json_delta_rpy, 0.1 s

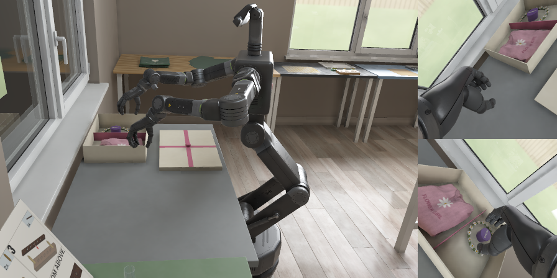R 624 1 145, 13 6 -99, 78 60 14, 60, tips 15 10 124, 21 84 125, 4 86 126, -12 86 122, -27 84 111. L 423 400 167, 0 -1 -100, -99 14 0, 31, tips 15 -24 124, 21 -70 126, 4 -70 126, -13 -70 121, -27 -72 109. Base. Camera -11 1705 812, 11 -91 -41, -99 -14 5

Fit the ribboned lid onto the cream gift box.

{"right": {"position": {"x": -17.9, "y": 4.2, "z": -0.5}, "rotation": {"roll": -0.1, "pitch": 0.3, "yaw": 0.4}, "index": {"index_x": 1.0, "index_y": -0.6, "index_z": 0.0}, "little": {"little_x": -0.3, "little_y": 1.7, "little_z": -0.7}}}
